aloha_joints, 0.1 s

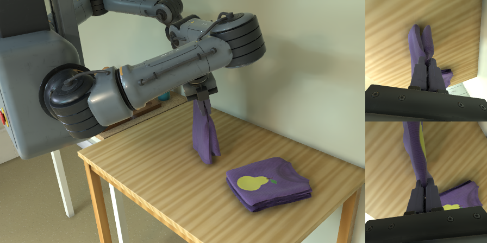R joints 109 24 -104 113 -69 -2 -69, 475 -43 204, 28 14 -95, 90 -38 21, 8. L joints 105 33 -102 98 -67 13 44, 533 96 210, 11 -27 -96, 90 -38 21, 8. Torso joints 527. Base. Camera -162 -980 777, 45 76 -47, 85 -53 -5
[1.838, 0.578, -1.786, 1.714, -1.168, 0.223, 0.765, 0.09, 1.905, 0.424, -1.812, 1.978, -1.210, -0.042, -1.211, 0.09, 0.527, 0.000, 0.000, 0.000]

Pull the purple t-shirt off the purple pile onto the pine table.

[1.813, 0.614, -1.791, 1.788, -1.160, 0.173, 0.796, 0.08, 1.878, 0.403, -1.820, 2.016, -1.206, -0.085, -1.160, 0.07, 0.527, 0.000, 0.000, 0.000]
